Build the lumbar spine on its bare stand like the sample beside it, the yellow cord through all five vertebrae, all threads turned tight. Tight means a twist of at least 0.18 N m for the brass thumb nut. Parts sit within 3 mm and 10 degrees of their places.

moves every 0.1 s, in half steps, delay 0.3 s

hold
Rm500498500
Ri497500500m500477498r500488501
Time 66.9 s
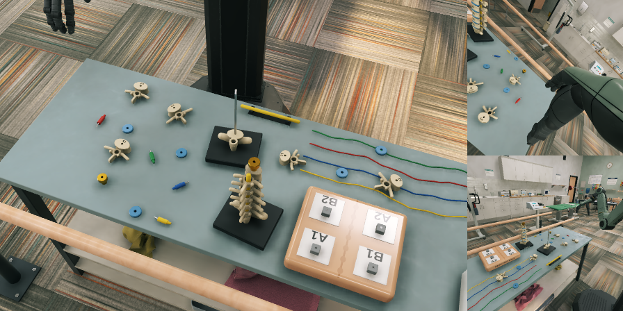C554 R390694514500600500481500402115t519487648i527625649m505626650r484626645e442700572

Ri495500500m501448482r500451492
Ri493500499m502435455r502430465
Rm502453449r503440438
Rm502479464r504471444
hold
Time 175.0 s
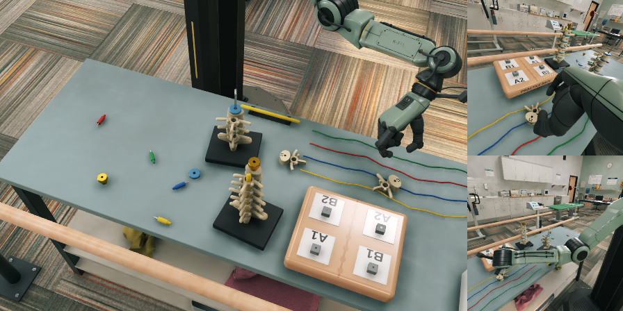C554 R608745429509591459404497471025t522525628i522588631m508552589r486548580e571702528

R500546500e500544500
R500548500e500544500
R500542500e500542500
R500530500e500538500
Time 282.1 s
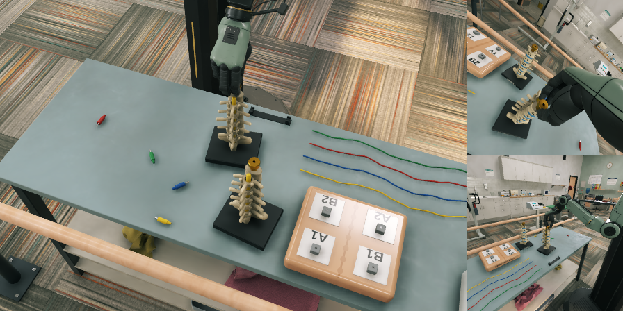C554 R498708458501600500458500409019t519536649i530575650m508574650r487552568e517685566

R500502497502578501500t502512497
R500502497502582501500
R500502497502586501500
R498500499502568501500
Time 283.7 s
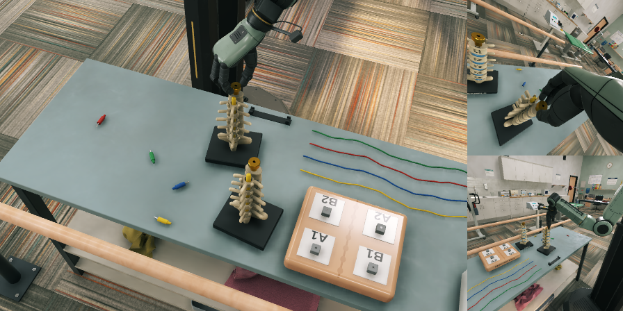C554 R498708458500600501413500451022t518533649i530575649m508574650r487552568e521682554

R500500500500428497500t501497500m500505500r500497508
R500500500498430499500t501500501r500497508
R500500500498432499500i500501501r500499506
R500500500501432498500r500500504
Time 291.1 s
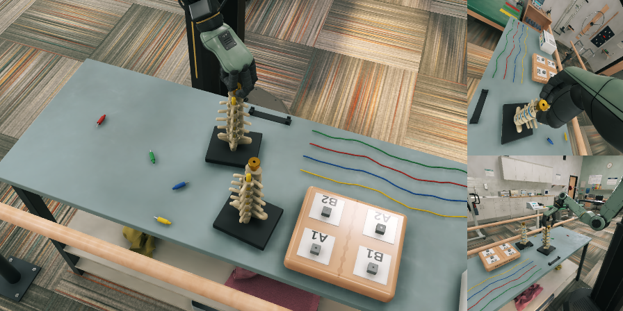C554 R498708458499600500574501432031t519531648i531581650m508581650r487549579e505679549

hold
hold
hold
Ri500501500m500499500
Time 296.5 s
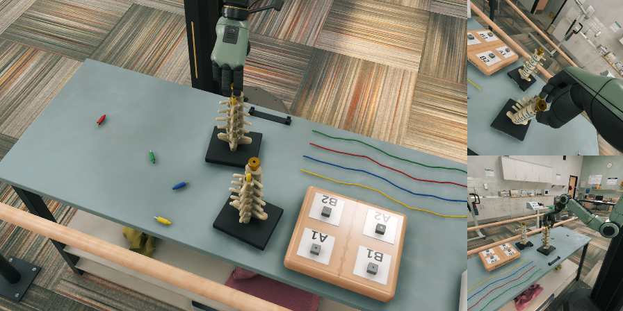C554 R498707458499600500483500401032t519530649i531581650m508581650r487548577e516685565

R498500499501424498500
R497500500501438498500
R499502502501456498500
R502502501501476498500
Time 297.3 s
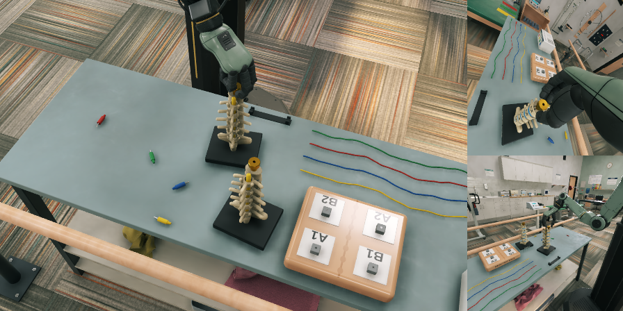C554 R498708458500600500567500425031t519531649i531581650m508581650r487549580e506680551

Rt500501500i500499500m500498500
Rt500505500i500496500m500495500
Rm500495500
Rt500504500i500496500m500495500
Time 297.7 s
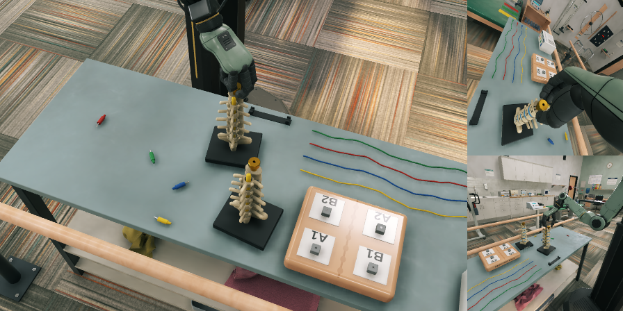C554 R498708458500600500567500426031t519531649i531581650m508581650r487549580e506680551

Rt500499500i500496500m500495500
Ri500496500m500498500
Ri500496500m500500499
Rt501505499i499499499m500497498
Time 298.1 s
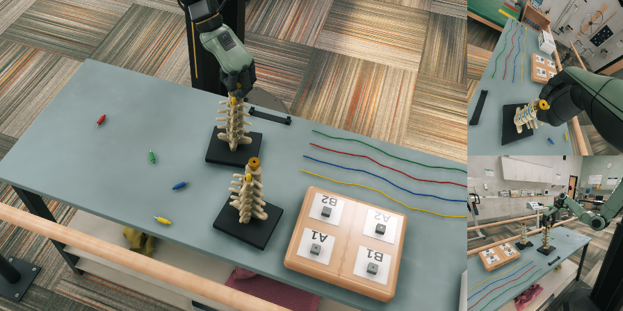C554 R498708458500600500567500426023t519535649i531577650m508576650r487549580e506680551

Rt502516496i498494498m499491497r500500497
R499500502t502519495i498492498m499490497r500500496
Rt502520494i499491497m499489496
R499504502t502520494i499490497r500500497
R500506500500504500500r500500497
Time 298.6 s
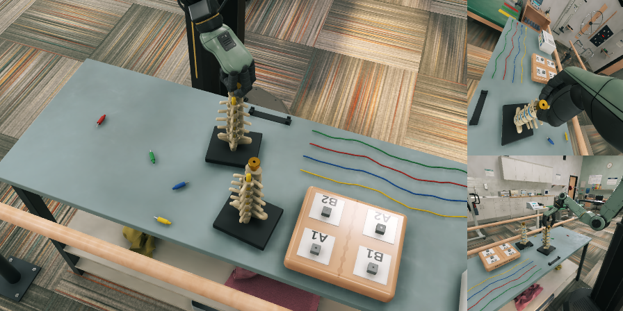C554 R498708458500600501567500426019t519536648i530574649m508574650r487549578e506680551

R500506500500526500500t502521493i498490496m500489495r500500497
R500506500500550500500t502524492i498488496m500488495r500501497
R502506501500562500500t503527490i497487495m500488494r500501497
R500506500500562503500t505528490i497486495m500487494r500501497
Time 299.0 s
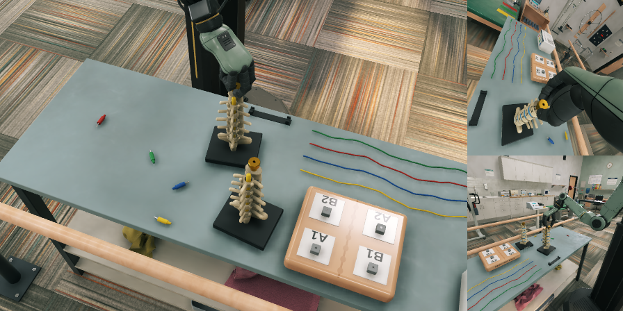C554 R498708458500600500564500423017t520537648i531574649m507572649r487549574e506680551

R498504499499540502500m499486494r500501497
R498504499500516500500r500501497
hold
hold
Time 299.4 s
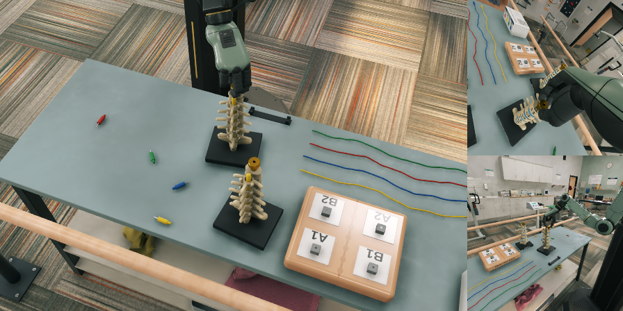C554 R498708458500600500527500404016t515538648i531572649m508573649r487550570e511683560

R498504499500530500500t509528490r500501499
R498504499500554500500
R498504499499540502500
hold
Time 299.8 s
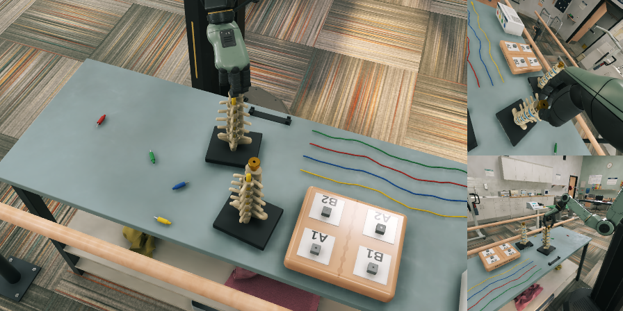C554 R498708458500600501521500402015t515538648i531572649m507572649r486551568e512684561

hold
hold
R497504498502530501500
R497504498502556501500t510528490
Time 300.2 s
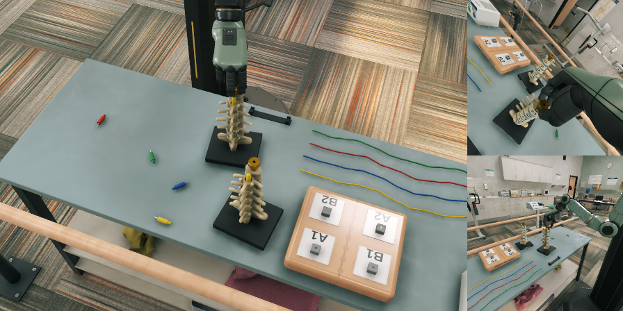C554 R498708458500600500498500400015t515538647i531572649m507572649r486552567e515684565

R498504499500542500500
hold
R496504499
hold
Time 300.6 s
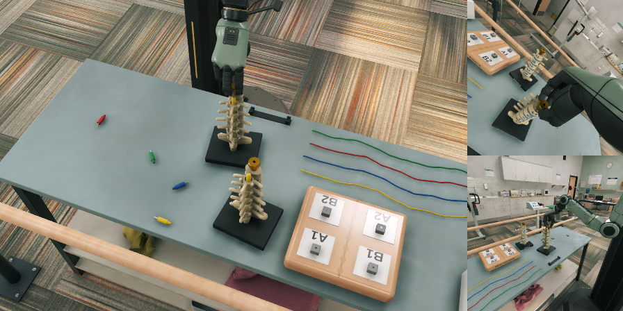C554 R498708458500600501475500403015t515538648i531572649m507572649r486552567e516685566

R496504499500506500500t511528490
R496504499500532500500
R497504500502552501500
R497504500502540501500
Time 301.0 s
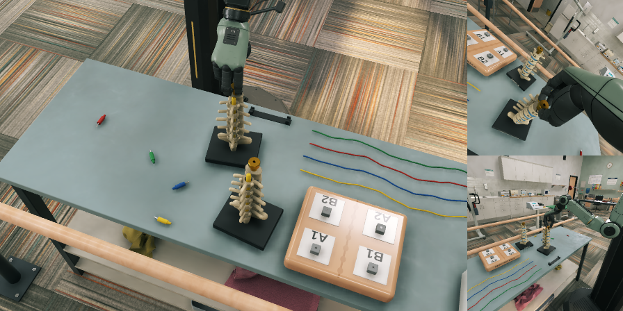C554 R498708458500600500472500404015t516538648i531572649m507572649r486552567e517685566

hold
hold
Rt511529490
R496504499500508500500
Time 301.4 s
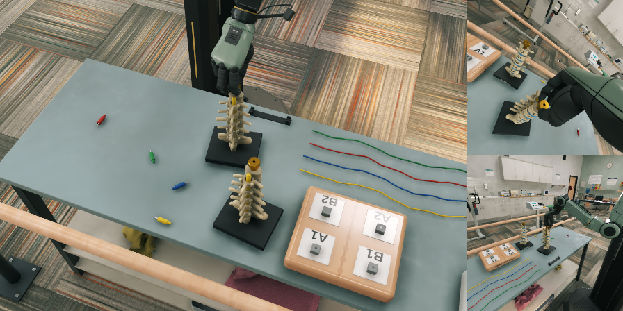C554 R498708458500600500449500414015t516538648i531572649m507572649r486552567e518685565

R497504500500532500500
R496504502500552500500
R497504500502540501500
Rt512529489m500485493
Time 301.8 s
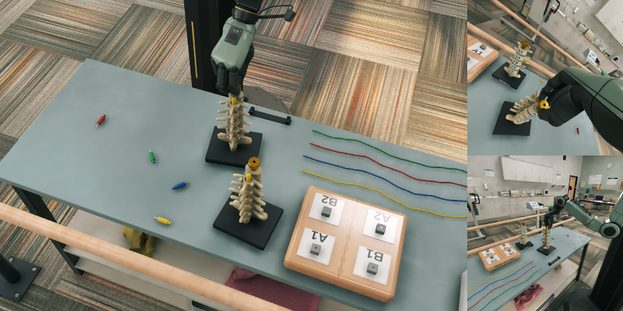C554 R498708458500600500445500416015t516538648i531571649m507572649r486552567e518685565

hold
R495504503500504500500
hold
R498504503
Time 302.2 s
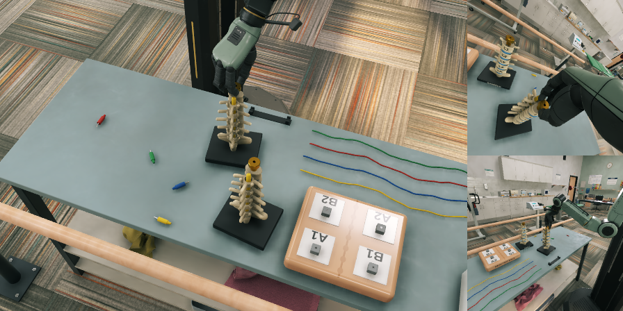C554 R498709458500600500429500430015t516538648i531571648m507573649r486552567e519684562

hold
hold
hold
Rt512525491i497489496m500486493
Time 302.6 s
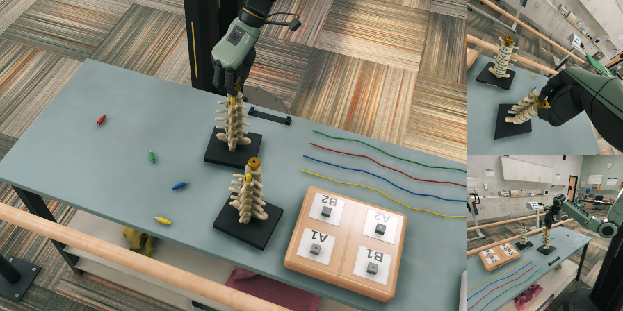C554 R498709458500600500428500430015t517538648i531572649m507573649r486552567e519684562

Rt505512497i498495498m500493497
Rt499500500i500501500m500500501
Rt500499500m500501500
hold
Rt501499500i499500500m500500499
Rt501498500i500501500m500501500
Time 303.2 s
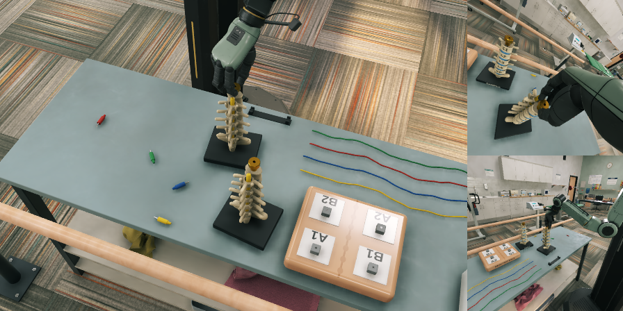C554 R498708458500600500428500430017t516537648i532573649m507574650r486552567e519684562

Rt501494500i499505500m500506500r500499502
Rt502492500i499509500m501509500r500498506
Rt502494500i499510500m501507500r500497509
Ri499510500r500498508
Rt501500501i499509501r500499506
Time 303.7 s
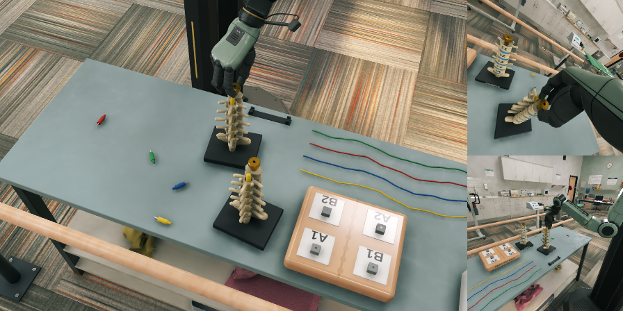C554 R498709458500600500428500431023t517534648i532577649m507577650r486551567e519684562

Ri499508502r500500504
R498492499
R500478500i501501501
R502462504500494500500i501495500
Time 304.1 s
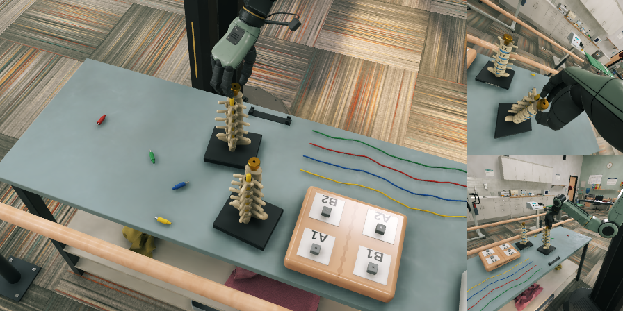C554 R498709458500600500428500431037t519528648i530585649m508583650r487548577e519684562

R501452511500484500500i501494500
R501450521500476500500
R500454526500472500500
R500462528501470498500
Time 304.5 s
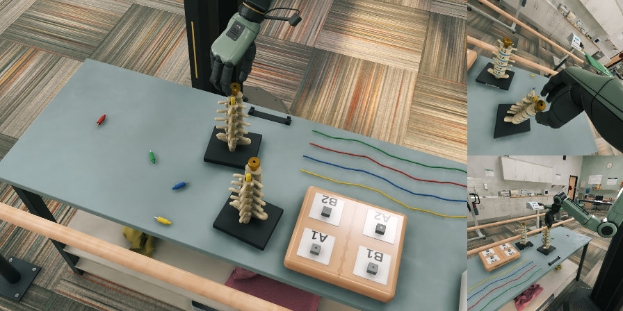C554 R498704459500600500429500430038t519529649i530588650m508583650r487548579e519684561

R502466527501470498500
R502468527500470500500
R502468527500470500500
R501478518500478500500
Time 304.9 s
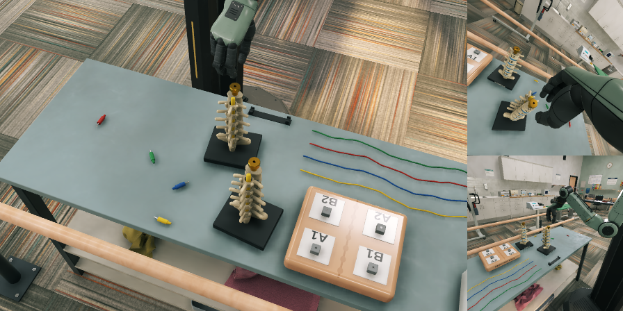C554 R498694464500600500445500417036t519529649i531584650m508583650r487548579e518684563

R501492508
hold
hold
hold
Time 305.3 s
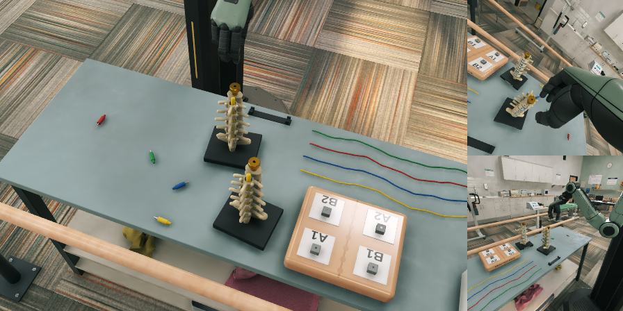C554 R498688469499600500463499407036t519529649i531584650m508583650r487548579e517685565

hold
hold
hold
hold
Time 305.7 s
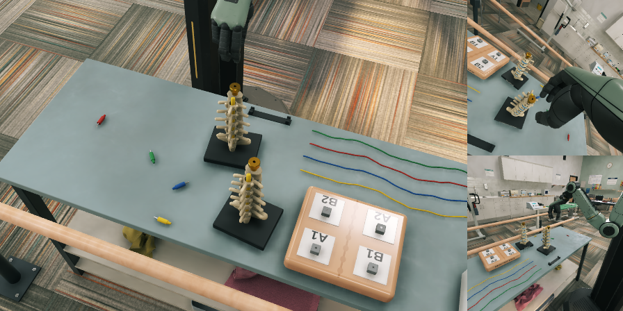C554 R499688469500600500463500407036t519529649i531584650m508583650r487548579e517685565

hold
hold
hold
hold
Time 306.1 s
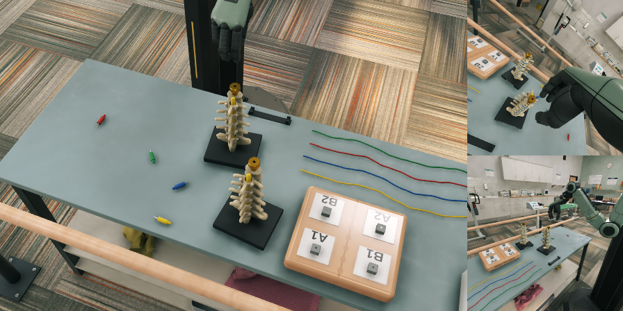C554 R498688469500600500463500407036t519529649i531584650m508583650r487548579e517685565

hold
hold
hold
hold
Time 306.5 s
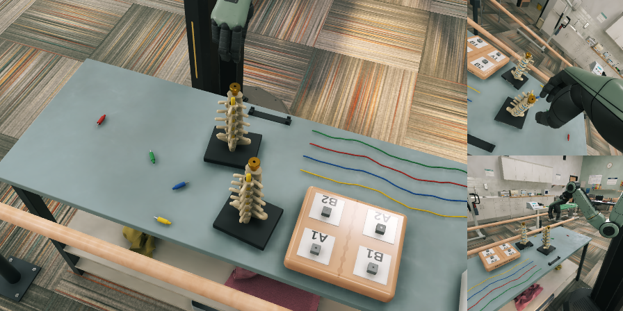C554 R499688469500600500463500407036t519529649i531584650m508583650r487548579e517685565

done
